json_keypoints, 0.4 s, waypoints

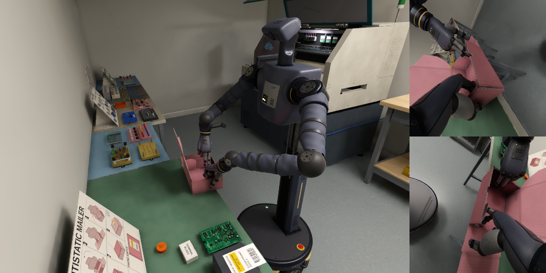R 428 -121 913, -4 -35 -94, 34 88 -34, 75, tips 21 33 125, 22 140 102, 4 106 125, -10 40 67, -21 39 60. L 495 108 897, 42 4 -91, -5 100 2, 3, tips 13 -38 123, 23 -56 123, 9 -57 123, -10 -43 56, -22 -42 51. Base. Camera 790 947 1613, -28 -85 -45, -94 34 -5
{"right": {"points": [433.2, -78.9, 1025.8, 411.7, -161.9, 929.4, 444.1, -79.1, 897.2], "thumb": [20.6, 33.3, 124.9], "index": [22.2, 139.6, 101.7], "middle": [4.0, 106.2, 125.1], "ring": [-9.8, 40.4, 66.5], "little": [-21.5, 38.6, 59.9]}, "left": {"points": [445.2, 102.9, 1005.8, 494.9, 119.3, 897.2, 495.9, 96.5, 896.6], "thumb": [13.0, -38.1, 122.7], "index": [22.5, -55.5, 122.6], "middle": [8.5, -56.5, 123.0], "ring": [-9.9, -43.2, 55.6], "little": [-22.0, -41.7, 50.7]}, "base": [0.0, 0.0, 0.000]}

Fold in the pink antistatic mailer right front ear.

{"right": {"points": [457.1, -120.0, 1025.7, 423.4, -199.8, 929.6, 468.5, -120.9, 896.9], "thumb": [20.7, 32.7, 124.7], "index": [19.1, 143.2, 97.0], "middle": [4.4, 106.3, 125.1], "ring": [-9.8, 40.6, 66.3], "little": [-21.3, 38.6, 59.7]}, "left": {"points": [445.9, 105.5, 991.2, 493.4, 122.0, 881.8, 494.4, 102.0, 881.0], "thumb": [21.3, -76.4, 100.2], "index": [20.6, -43.3, 117.3], "middle": [4.6, -39.1, 114.2], "ring": [-9.9, -42.9, 56.5], "little": [-21.5, -41.8, 51.2]}, "base": [-0.1, 0.0, 0.000]}
